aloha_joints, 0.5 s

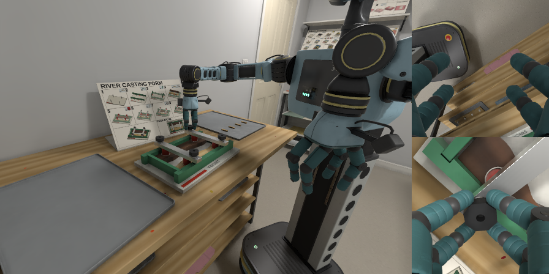R joints 72 66 -73 103 83 -92 -42, 469 -318 99, 0 0 -100, 21 98 0, 11, tips 18 -14 131, 19 13 131, -19 14 131, -19 -13 131. L joints 96 67 -87 124 -84 95 45, 394 237 171, 0 0 -100, 98 -22 0, 56, tips 19 36 131, 19 -36 131, -19 -36 131, -19 36 131. Torso joints 709. Base. Camera 712 420 376, -37 -84 -39, -92 39 4
[1.671, 1.164, -1.525, 2.158, -1.462, 1.663, 0.778, 0.50, 0.019, 0.036, 0.131, 0.019, -0.036, 0.131, -0.019, -0.036, 0.131, -0.019, 0.036, 0.131, 1.263, 1.147, -1.281, 1.799, 1.446, -1.604, -0.728, 0.10, 0.018, -0.014, 0.131, 0.019, 0.013, 0.131, -0.019, 0.014, 0.131, -0.019, -0.013, 0.131, 0.709, 0.000, 0.000, 0.000]

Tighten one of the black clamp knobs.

[1.670, 1.164, -1.525, 2.158, -1.463, 1.663, 0.778, 0.50, 0.019, 0.036, 0.131, 0.019, -0.037, 0.131, -0.019, -0.036, 0.131, -0.019, 0.036, 0.131, 1.260, 1.149, -1.277, 1.800, 1.448, -1.601, 0.530, 0.06, 0.018, -0.011, 0.130, 0.019, 0.012, 0.130, -0.019, 0.010, 0.130, -0.019, -0.012, 0.130, 0.709, 0.000, 0.000, 0.000]
